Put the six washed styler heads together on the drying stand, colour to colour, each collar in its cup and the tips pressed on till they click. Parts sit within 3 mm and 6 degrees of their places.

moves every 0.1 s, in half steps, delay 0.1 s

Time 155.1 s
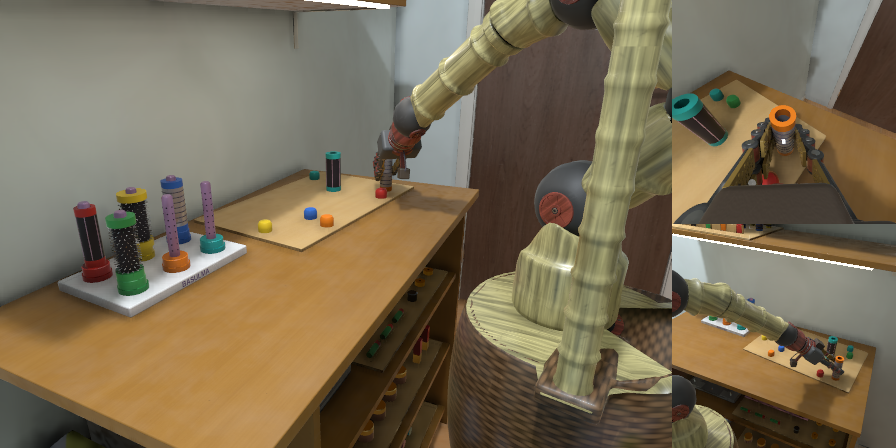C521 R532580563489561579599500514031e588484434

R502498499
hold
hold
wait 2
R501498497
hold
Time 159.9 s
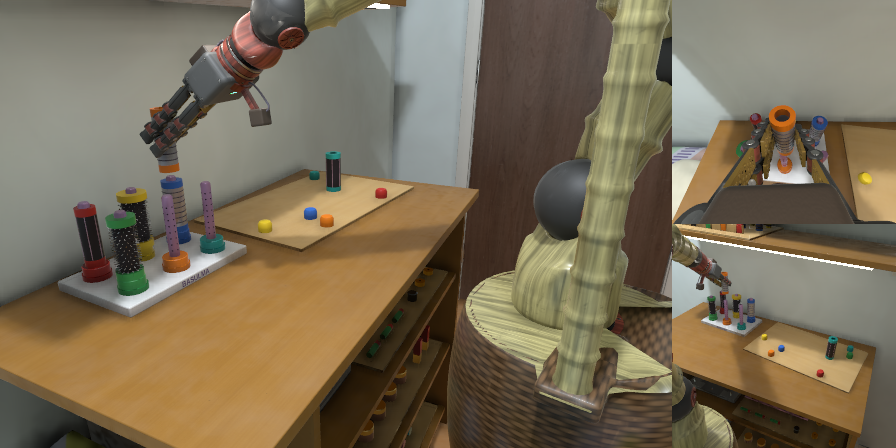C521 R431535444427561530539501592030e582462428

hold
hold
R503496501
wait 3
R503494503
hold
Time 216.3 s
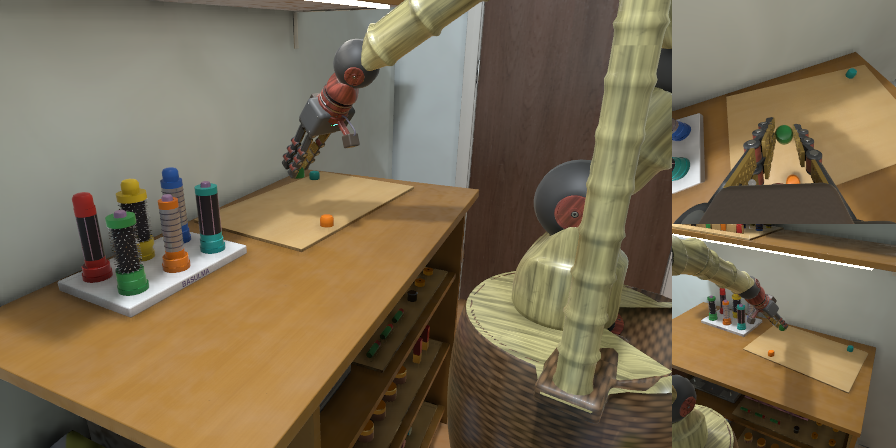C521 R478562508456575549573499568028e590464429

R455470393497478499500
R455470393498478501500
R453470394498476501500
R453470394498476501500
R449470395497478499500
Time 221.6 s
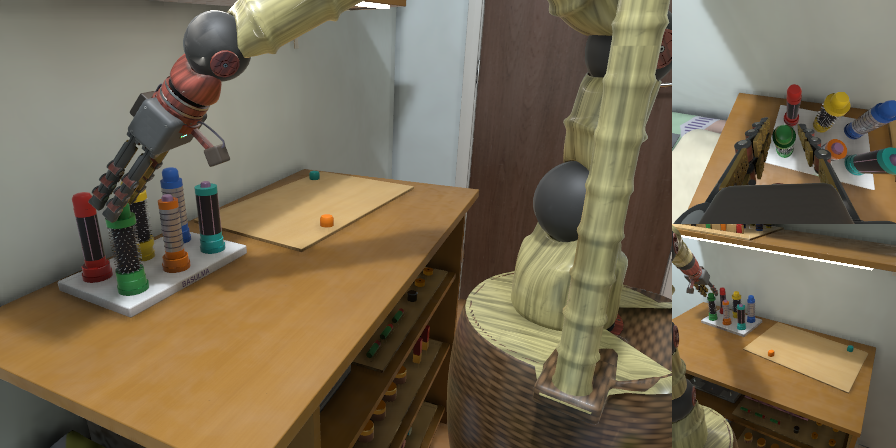C521 R420553424436575518526499596044e561465424

hold
R517492499
R532490498
R554486503
R570488512499502498505
R586492529499506498500
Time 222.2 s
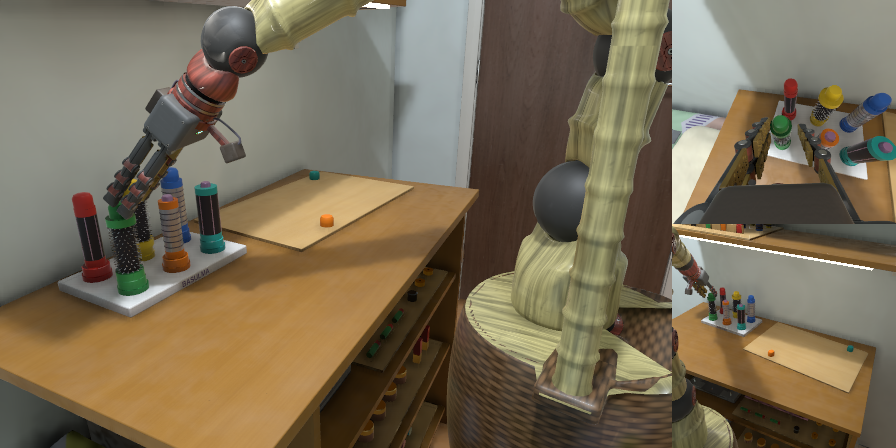C521 R427552425436575518526499596044e567464425

R596500542498510496500
R601508555498514496500
R597512561498516496500
R591520568501518497500
R585524573501520497500
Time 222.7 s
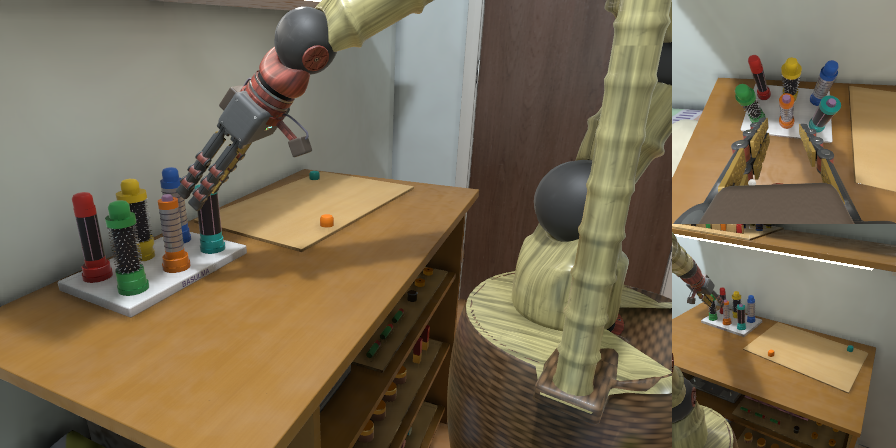C521 R451553437439576523536500593049e587462428

R580530577499522498500
R575532581499522498500
R571534587499524498500
R570532588502524499500
R568534589502524499500
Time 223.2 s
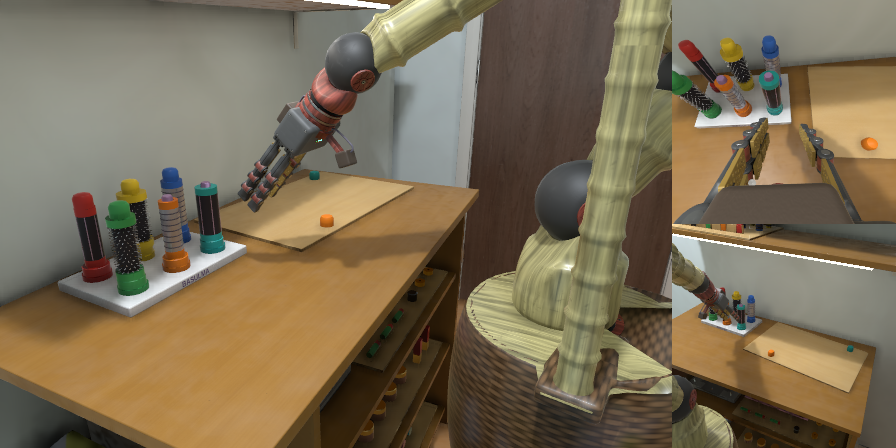C521 R470562457445576534552500585049e601464428

R566532589503524501500
R565532592503524501500
R565532592503526501500
R564530590503526501500
R562530585503526501500
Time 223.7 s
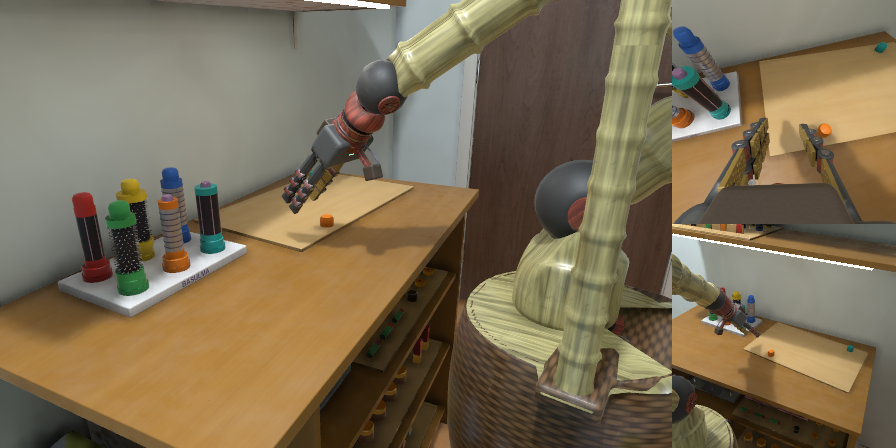C521 R486571480452575545569500573049e606467424

R553526573503522501500
R541520561503518501500
R529512544503512501500
R518506527502508499500
R510500513
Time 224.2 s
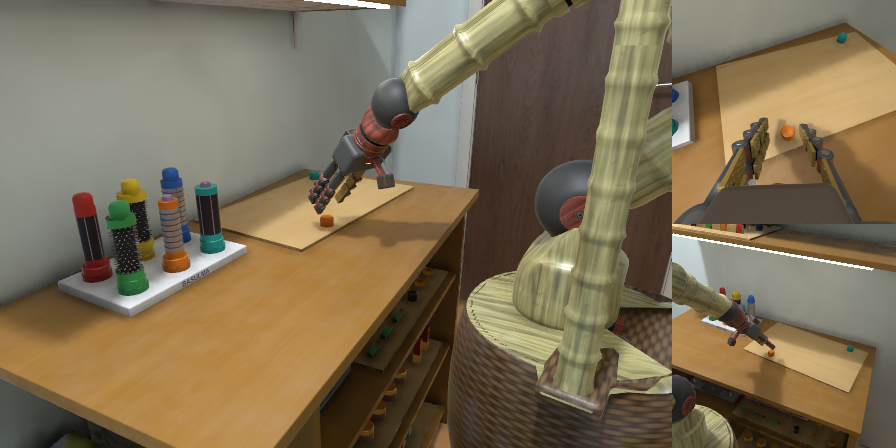C521 R496577495459574553579500562049e606471422

R504498505
hold
hold
R501504502
R498512505
R497524508
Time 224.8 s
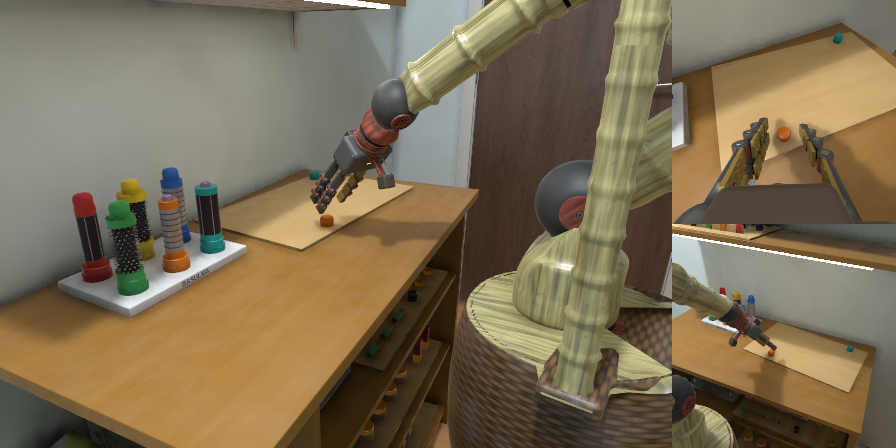C521 R497578496460574553579499561049e605472422

R495530509
R495530509
R497524508501500502467
R500516504
R501506502
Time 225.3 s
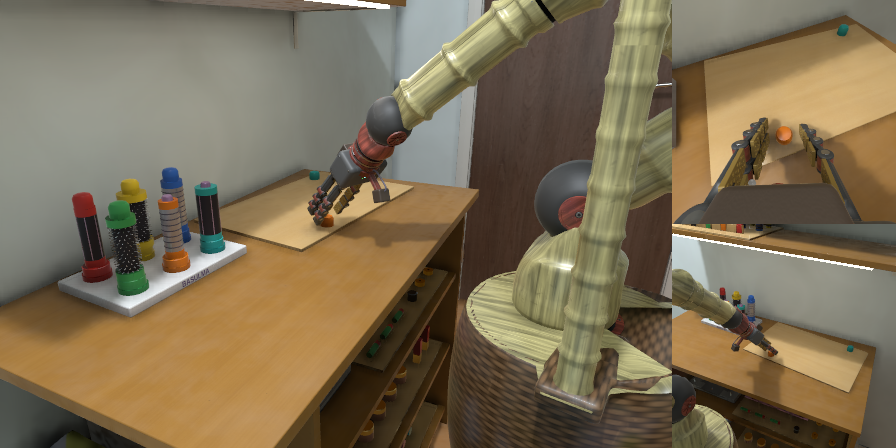C521 R495585498460574553580499561049e601475424

R501500502
hold
hold
hold
hold
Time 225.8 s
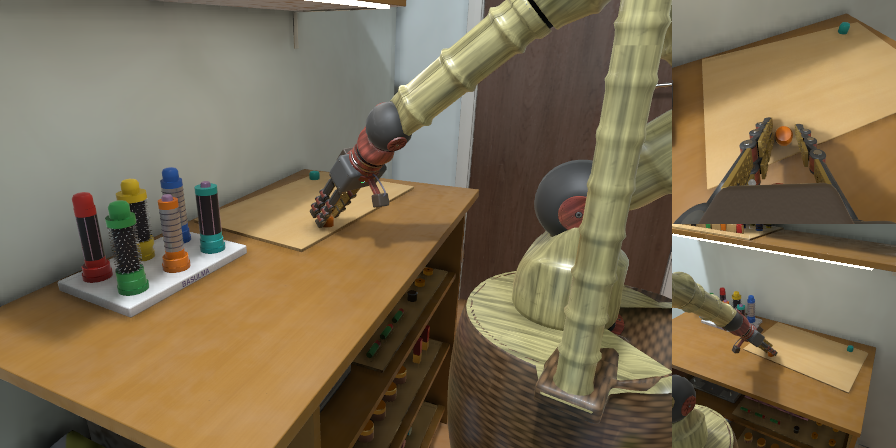C521 R495587499460574554580500561031e600477424

hold
hold
hold
R503484492
R501470482500498500500
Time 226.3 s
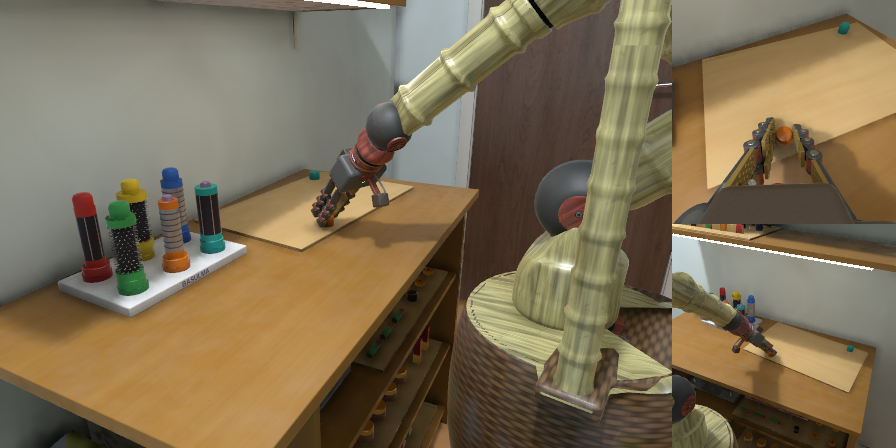C521 R495587499460574554580500561028e600477424

R494448466501492502500
R485432450501488502500
R477420436501484502500
R468420429500480500500
R457428425500478500500
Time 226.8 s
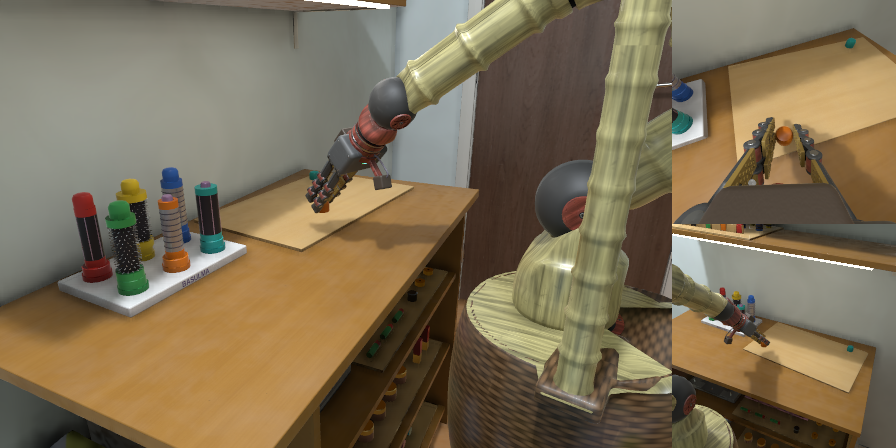C521 R492573489455573551575500566028e608472422

R448436424499476498500
R440444423497474499500
R432448422497472499500
R428454422498470501500
R424458423500470500500
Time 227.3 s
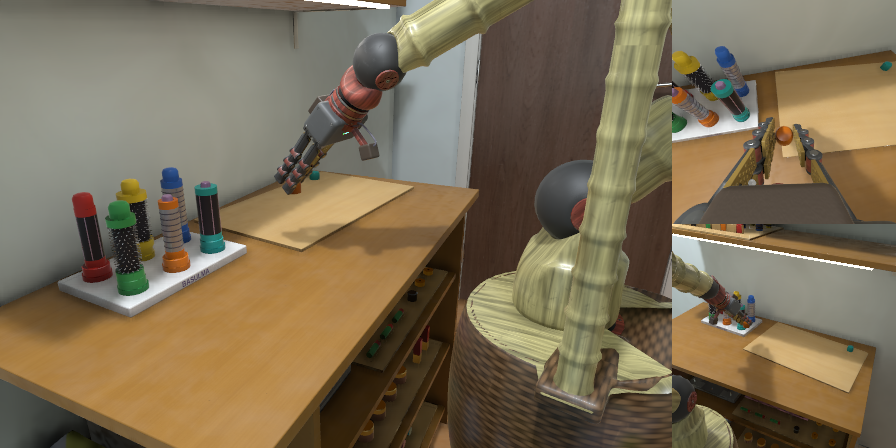C521 R478558469446574541560499580028e609465425

R422462429500470500500
R415464432499472503500
R409470438499474503500
R405478445499476503500
R403488454498478501500
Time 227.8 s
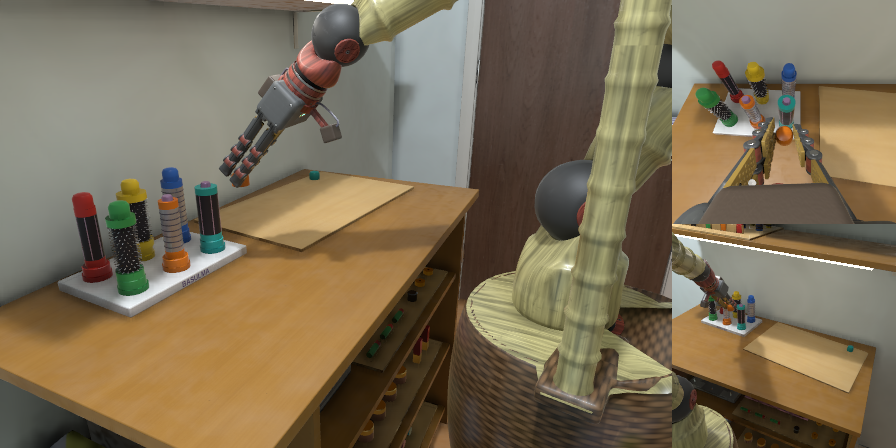C521 R457549451438574527539499592028e597460428

R403492465498480501500
R415498479500486500500
R431500490500490500500
R454498498
R472496501
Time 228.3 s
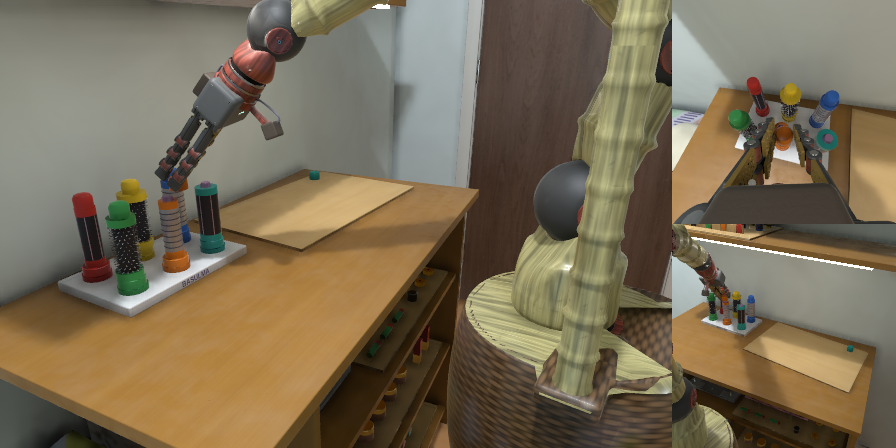C521 R435548443436575518525498597028e577459428

R490496502
hold
R503498501
hold
hold
R503502501
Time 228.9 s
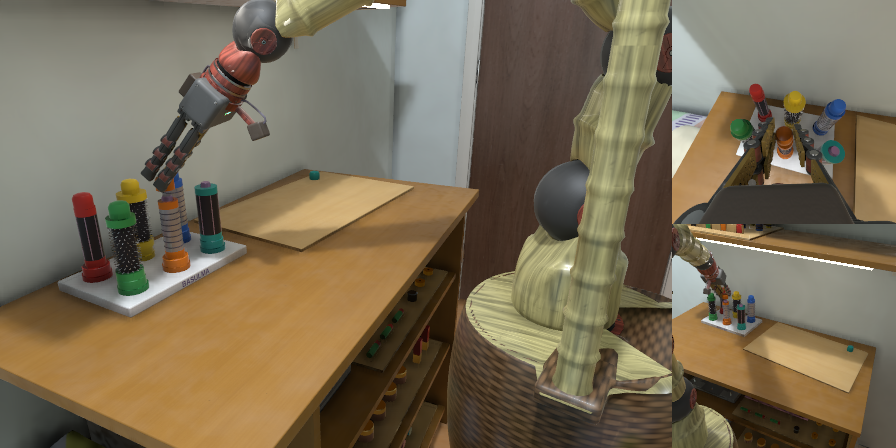C521 R431548444435574517524499597028e573460429

R503506501
R503508501
R503510501
R504512500
R504514500
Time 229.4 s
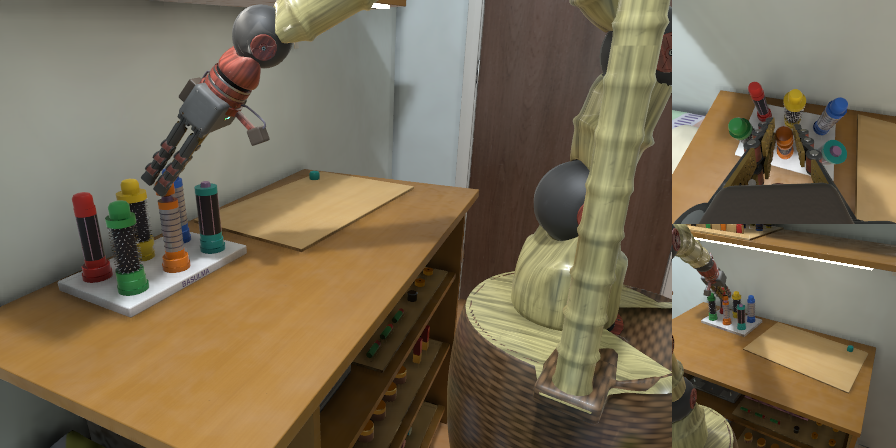C521 R430551444436574517524499597028e572460429

R503514501
R503516501
R503524501
R503530501
R503532501
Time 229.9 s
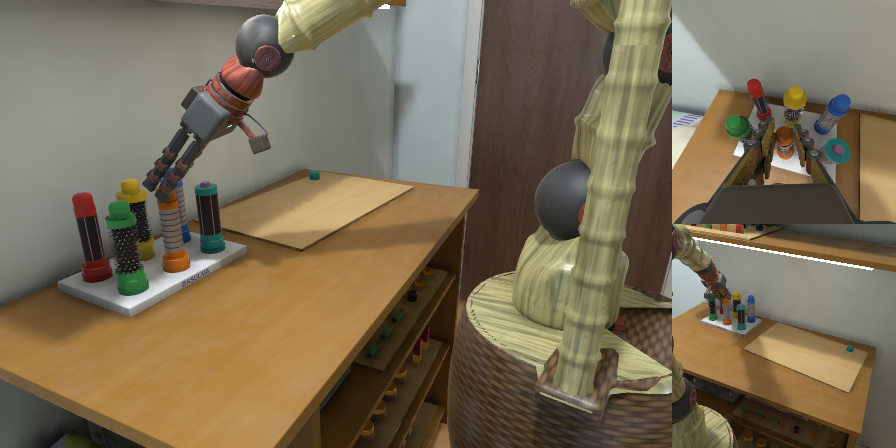C521 R430553444434573517524499597028e571461429

R503534503
hold
hold
R503518503
R503506501
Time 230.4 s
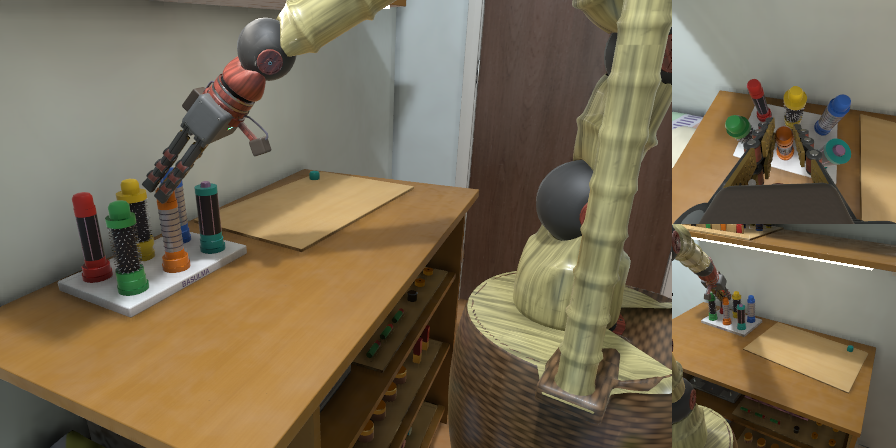C521 R430553444434573517524499597028e571461429

R503502501
R505498502499500498516
R507498501
hold
hold
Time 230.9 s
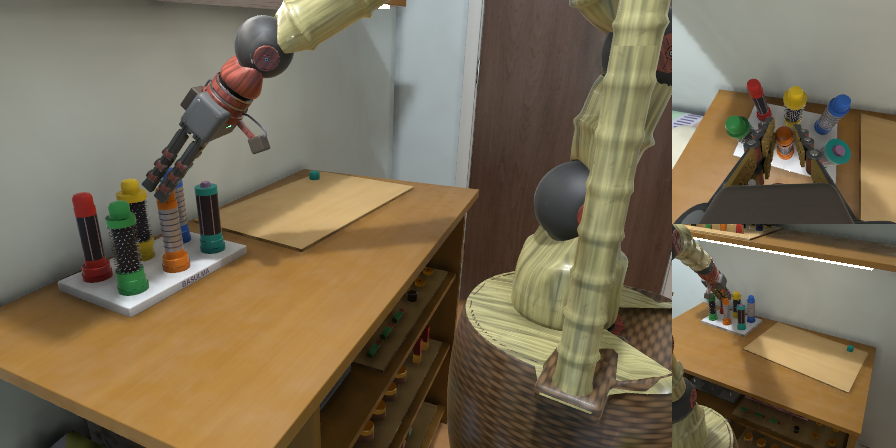C521 R430553444435574517524499597029e572461429

hold
hold
hold
hold
R515488500
R532480499500500500505
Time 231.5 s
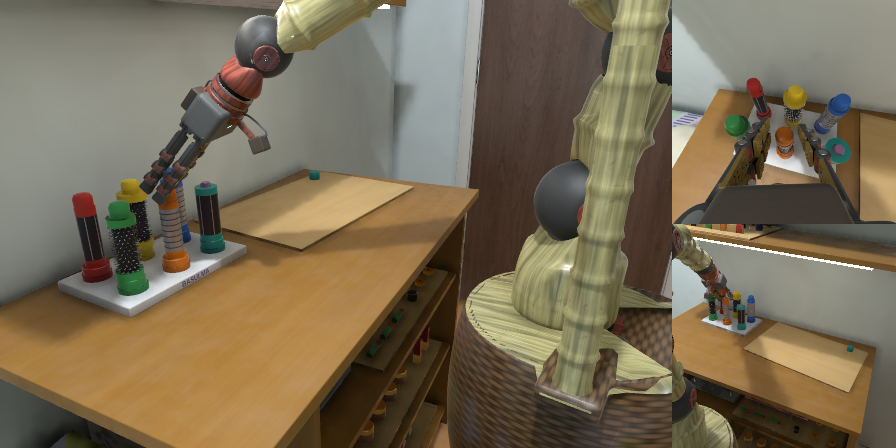C521 R430553444435574517524499597044e572461429

R557470506
R575468518499502498500
R587470542499506498500
R588478560499510498500
R585488577498512496500
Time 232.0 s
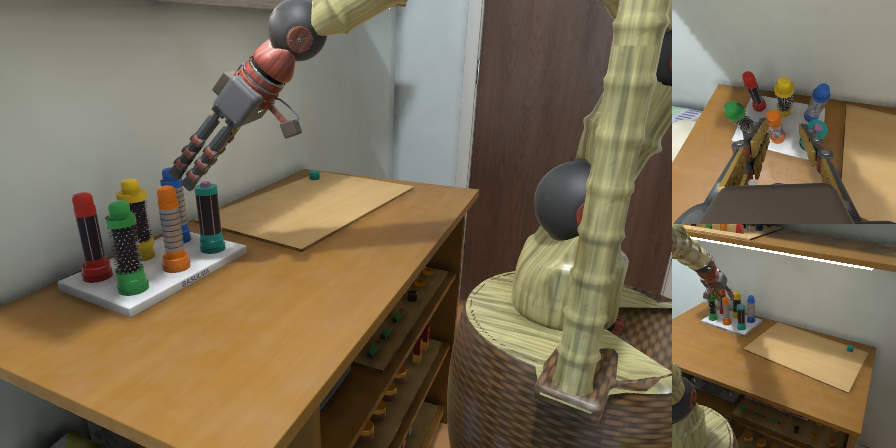C521 R445547447435574518526499597049e586458428

R576494587498514496500
R568498595500516496500
R563502599501518497500
R559506603501518497500
R556508607499518498500
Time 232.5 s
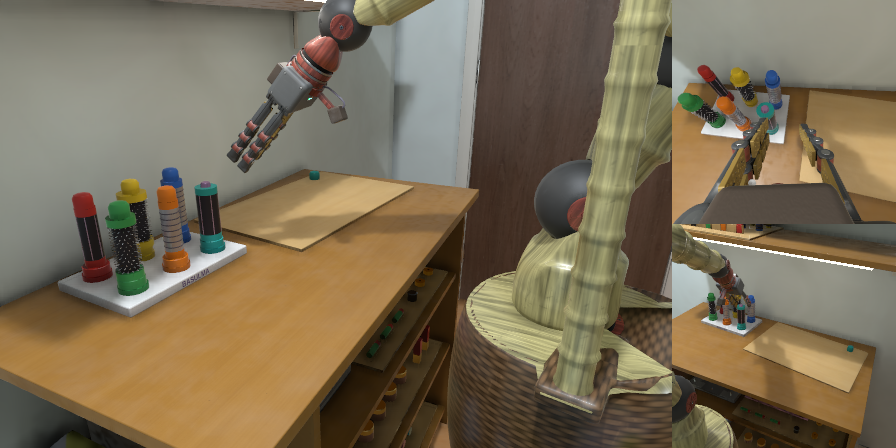C521 R463547469439576525537500593049e599457426

R549510607499518498500
R546512609499518498500
R542516610501518497500
R541518613501518497500
R538520612501518497500
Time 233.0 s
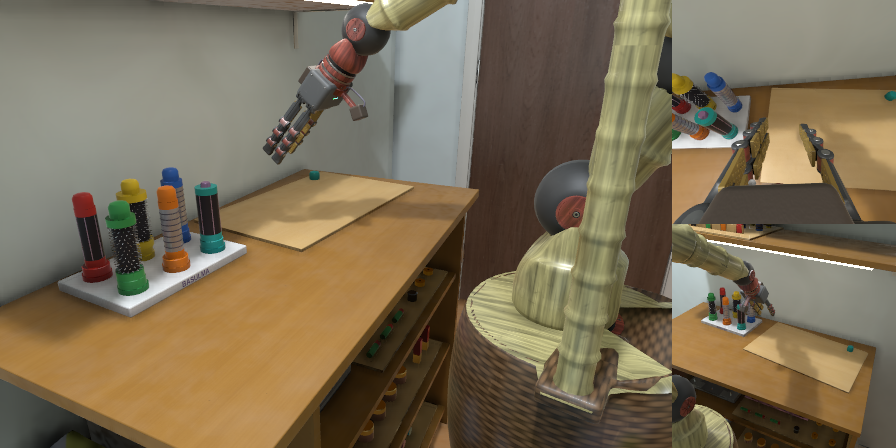C521 R475550496444577532550500587049e597457426

R537520613500518500500
R534522612500518500500
R532522612502516499500
R530524613502516499500
R528526614502514499500
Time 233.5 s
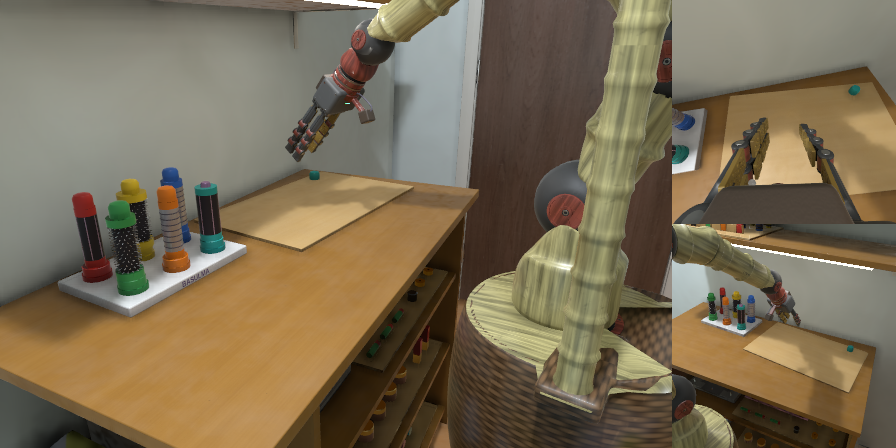C521 R483556524450577539562500579049e587457433

R526528613502514499500
R521528613502512499500
R519530611503512501500
R516532610503512503500
R512536610503510503500
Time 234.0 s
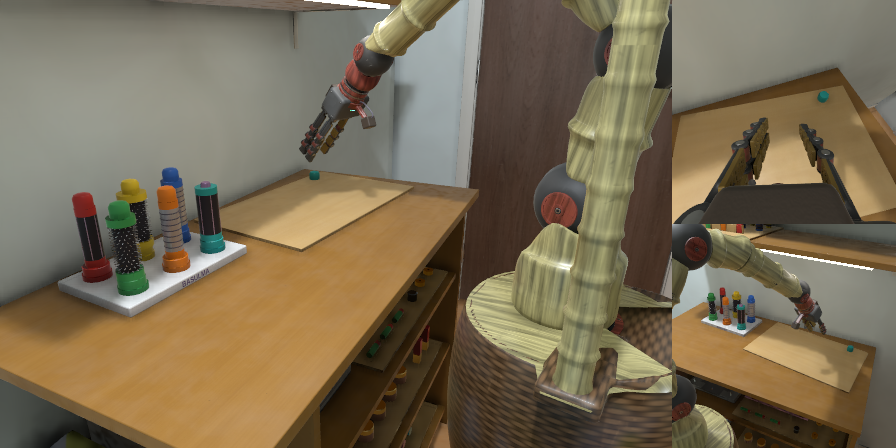C521 R488563552455578544569500572049e577461448

R507536610503508503500
R502536608503508503500
R500536602506508504500
R493532586
R491528567
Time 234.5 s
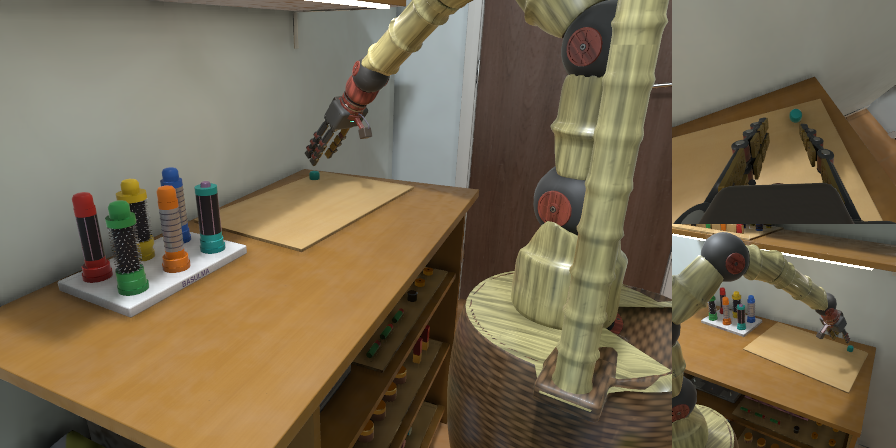C521 R489573579456576548574500567049e568470467

R489516546503502503500
R492510527
R494502511
hold
hold
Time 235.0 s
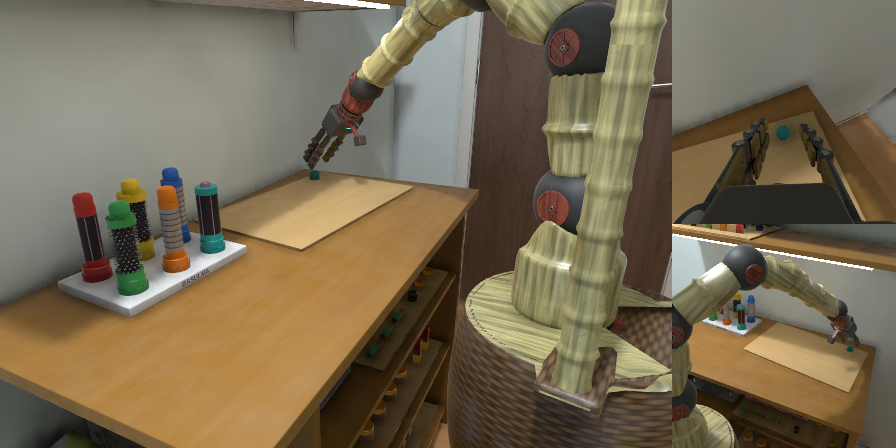C521 R487578590456574550575500566049e564476476

hold
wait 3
R500496496
hold
hold
hold
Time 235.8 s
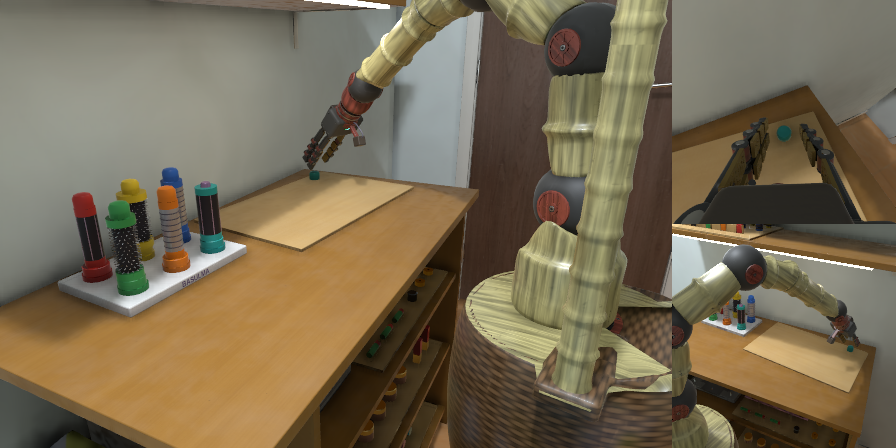C521 R487578590456574550575500566049e564476476

R497504499
R496512502
R493522503
R492526506
R492528506
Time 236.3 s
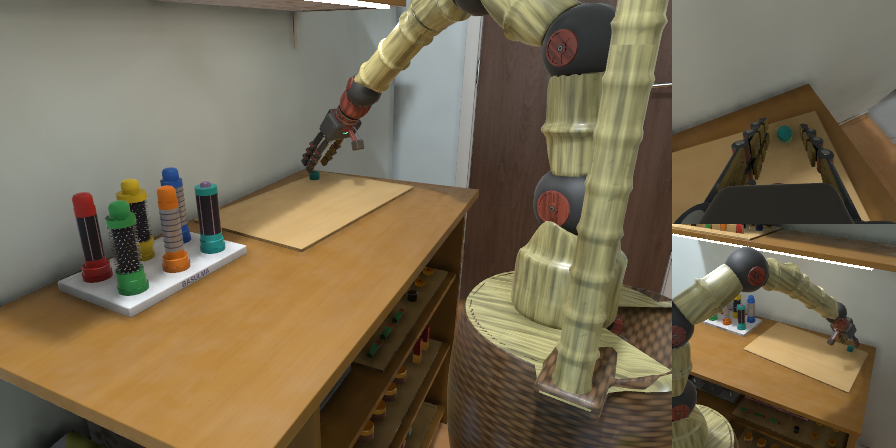C521 R485581591456574550575500566049e563478477

R495522504500500500467
R497514503
R498506501
hold
hold
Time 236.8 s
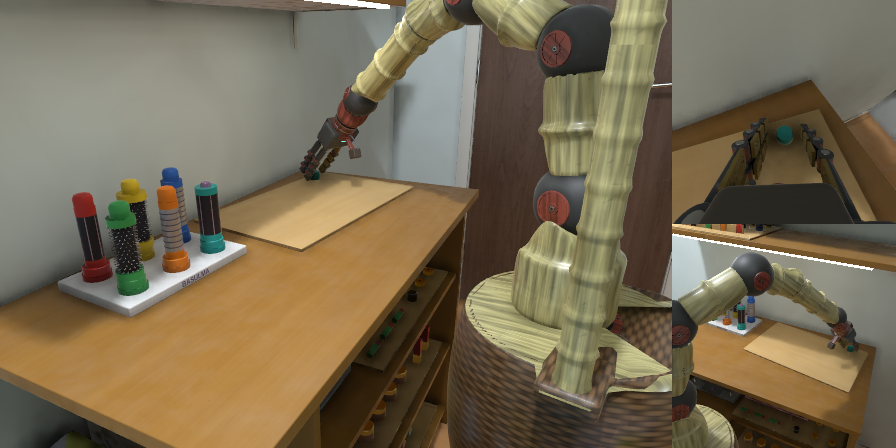C521 R484586592456574550575500566048e561481480

hold
hold
hold
hold
hold
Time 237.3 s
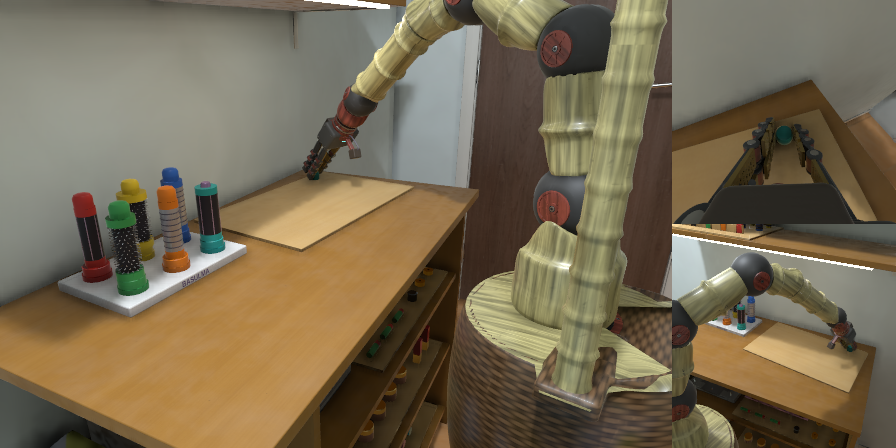C521 R484586592456574550575500566029e561481480

R503486486
R503476471499498498500
R498458444499494498500
R493448421497492497500
R489442403497490497500
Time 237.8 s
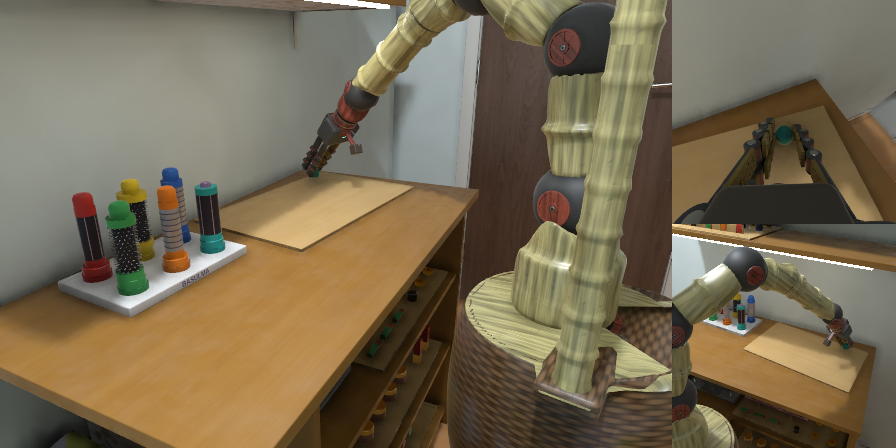C521 R484581585455575549574500568028e563478476

R487442397496490495500
R484446396496488495500
R480446396496488495500
R479448394494486496500
R477448393495484498500
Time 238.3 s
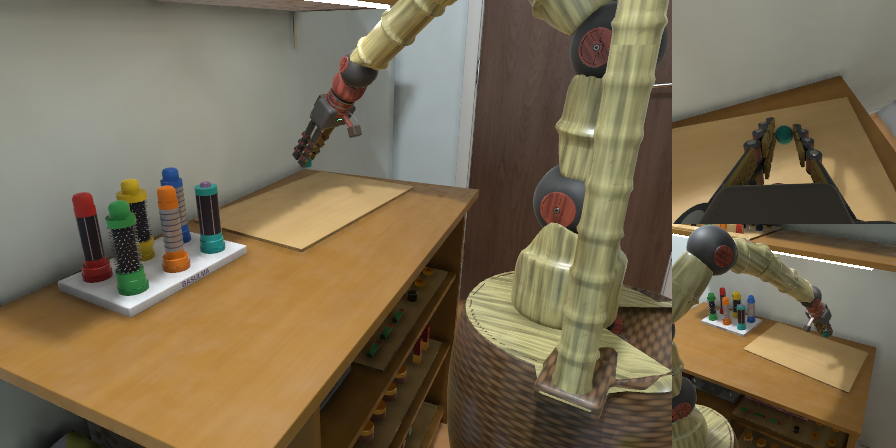C521 R480568559454578543567499574028e569466459

R475452393497484499500
R470456393499484498500
R466460393500484500500
R462464394499484503500
R459466393500482504500
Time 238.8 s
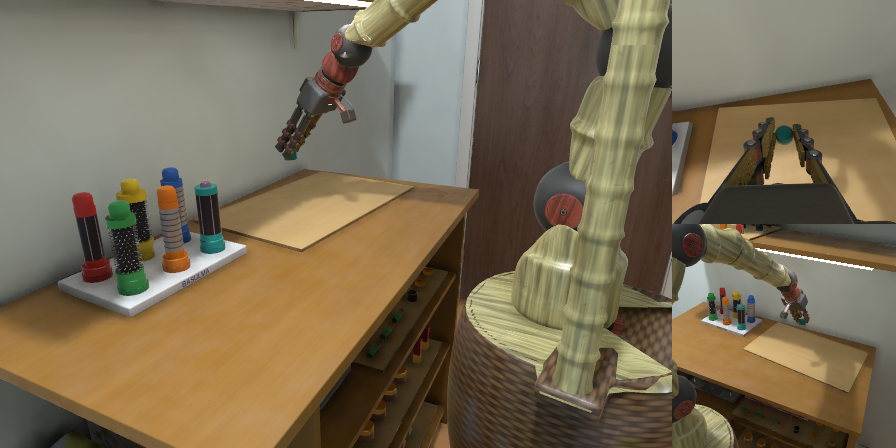C521 R472557531449578536557499582028e576459443

R458466394500482504500
R457466392502484506500
R455466393502484506500
R457472392500484504500
R455478393500484504500
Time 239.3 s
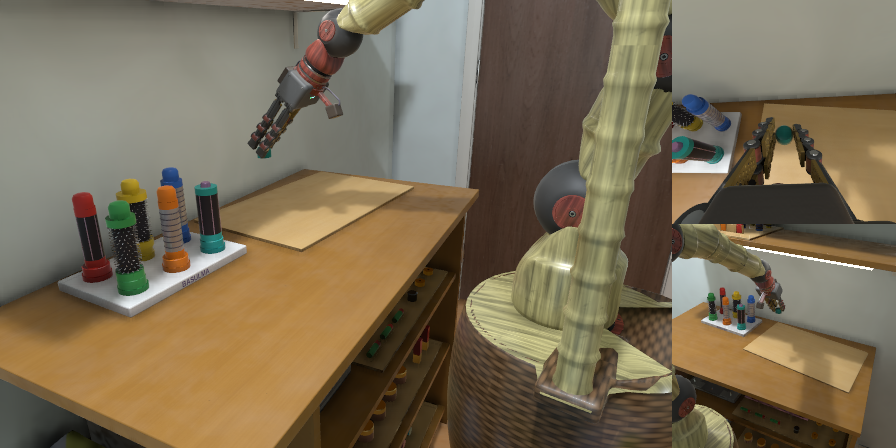C521 R461549504442575530545499589028e583457434

R453486394499482503500
R451490393499482503500
R451494393498482501500
R453498398498482501500
R458500411498484501500
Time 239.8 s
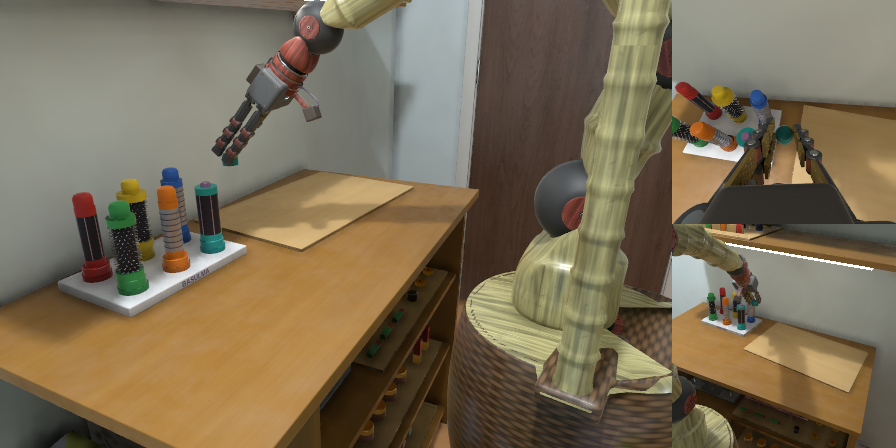C521 R449547477437575522532499595028e584456431

R466500430498486501500
R477500451
R485498469499494503500
hold
R498496496500498500500
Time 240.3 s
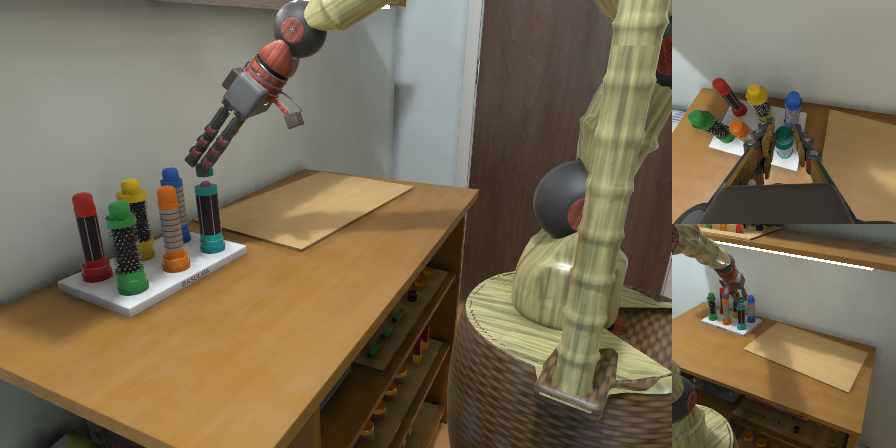C521 R442548463435575516524500597028e581457431

hold
hold
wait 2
R505496502
R506496504
hold
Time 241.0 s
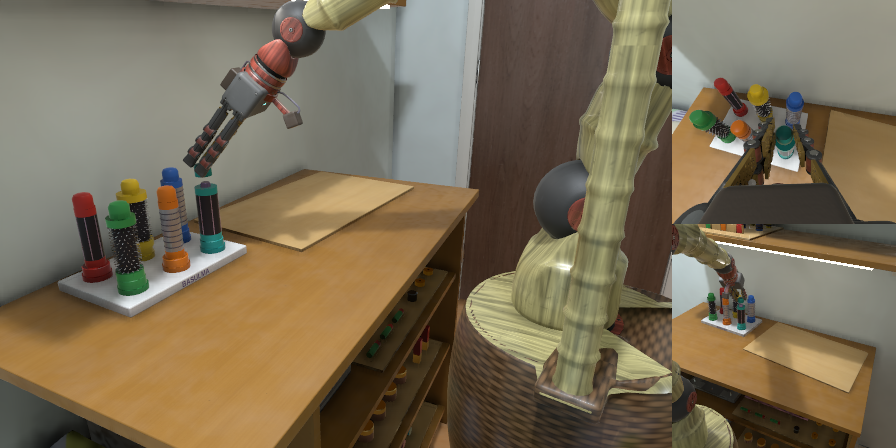C521 R442548463436575516524500597028e581457431

hold
hold
R502502499
R504506498
R504510498
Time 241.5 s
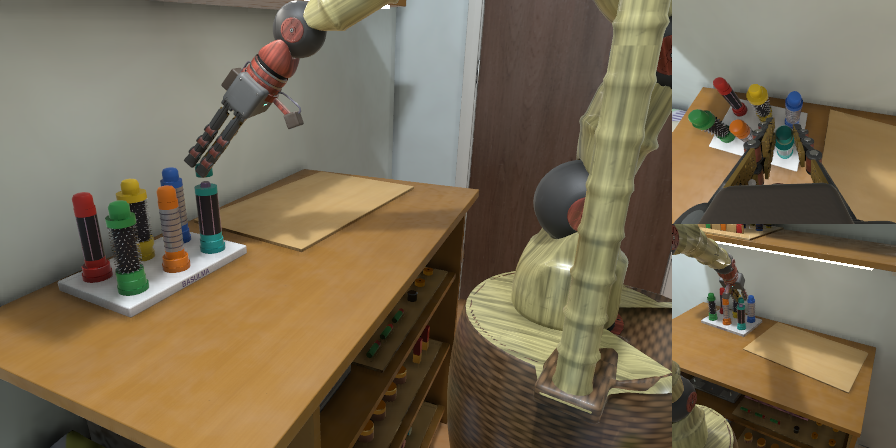C521 R442549464436575516524500597028e581457431

R504510498
R504512500
R503514501
R503516501
R503518501
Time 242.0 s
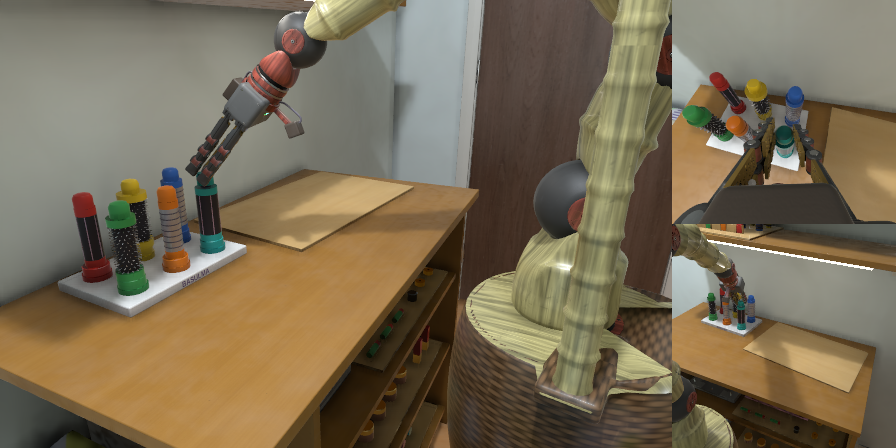C521 R442552464436575516524500597028e579457431

R504518500
R504524500
R504526500
R504526500
hold
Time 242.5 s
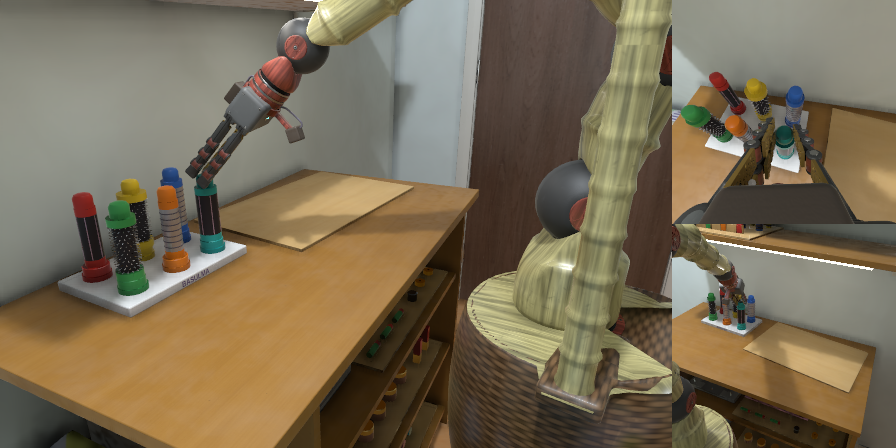C521 R442553463434573516524500597028e579458431

hold
R504514500
R504504500
R505500502
R505496502499500498516
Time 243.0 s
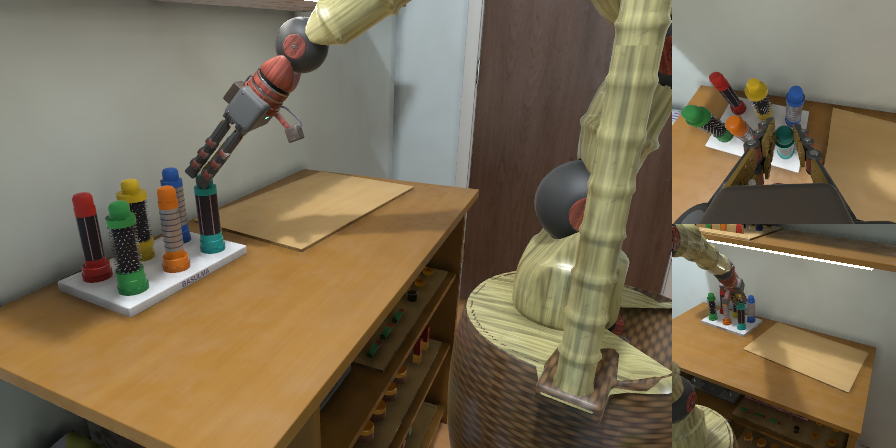C521 R442553463435574516524500597028e579458431

hold
hold
hold
hold
hold
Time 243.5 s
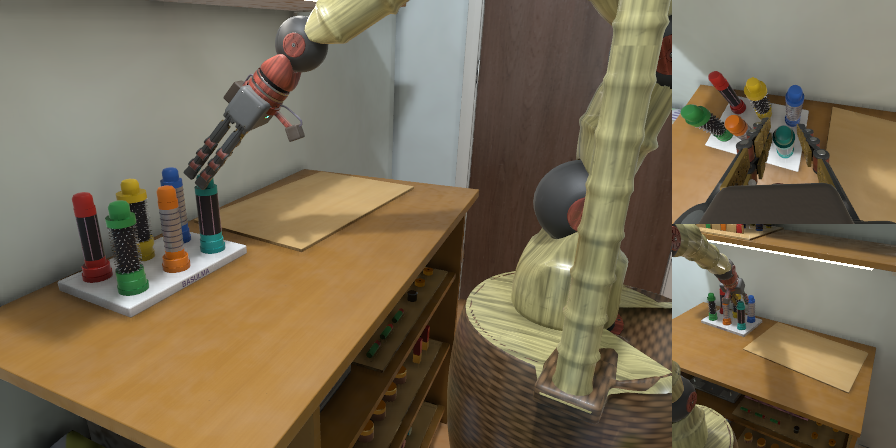C521 R442553464435574516524500597044e579457431

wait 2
R510486498
R520472496
R540450492
R556436489500500500526
R570428486
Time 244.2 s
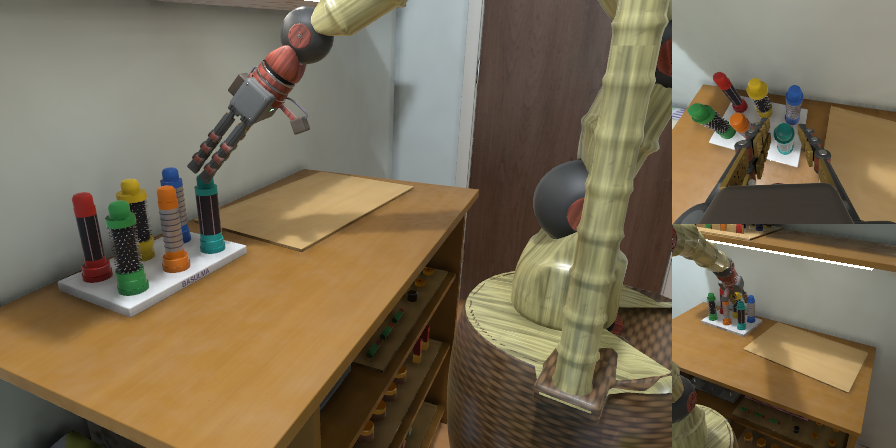C521 R446549463435574516524500597044e585456430

R577436483
R581454481
R579474482500500500500
R575500482
R569518484
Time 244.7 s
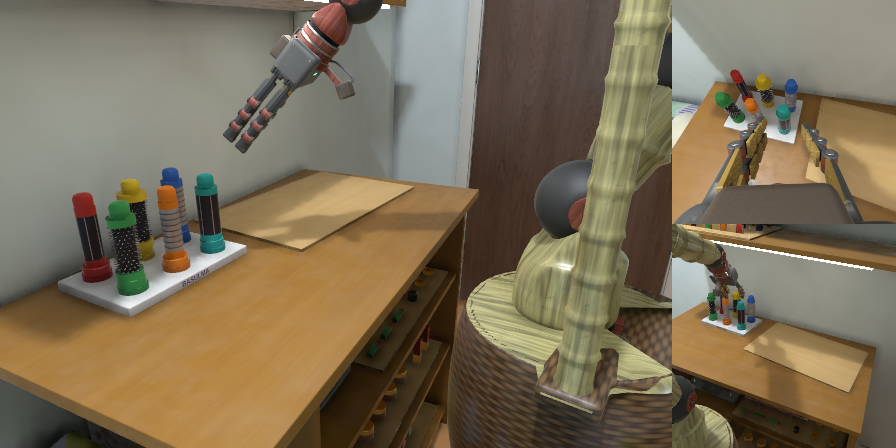C521 R465536458435574516524500597061e607456424

R553536486
R536540492499500498500
R518536497
R508524499
R504510500
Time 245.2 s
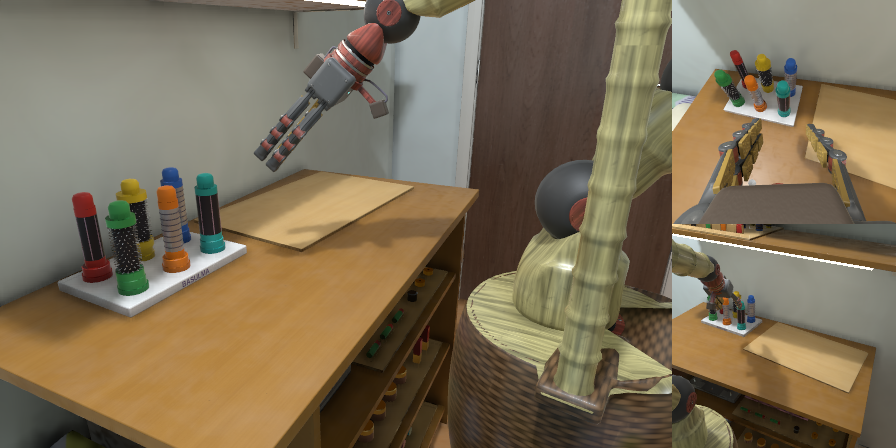C521 R476544455435574516524500597070e617458422

hold
hold
hold
hold
hold
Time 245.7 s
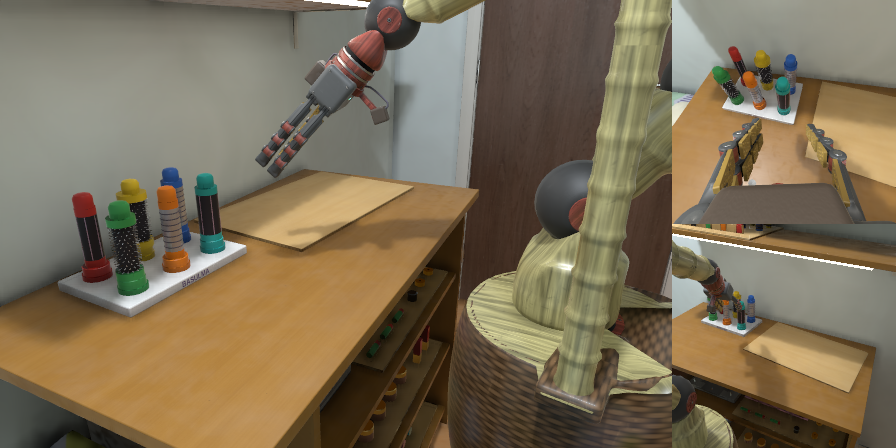C521 R476545455435574516524500597070e616458422

hold
hold
hold
hold
hold
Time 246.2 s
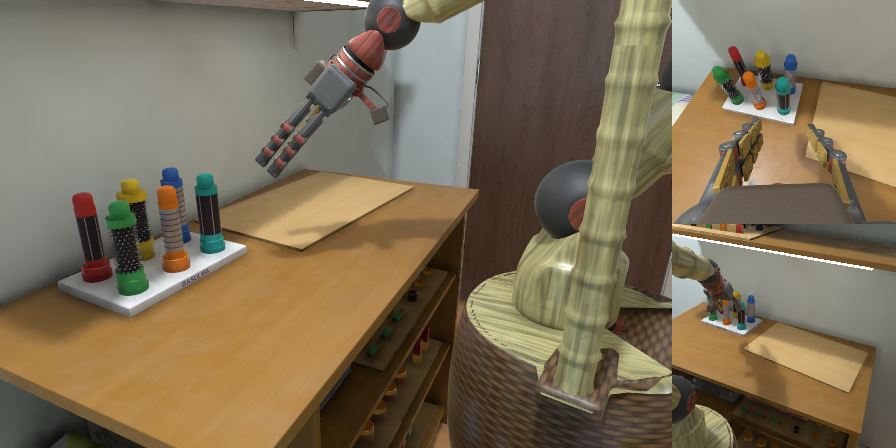C521 R476545455435575516524500597070e616458422

done
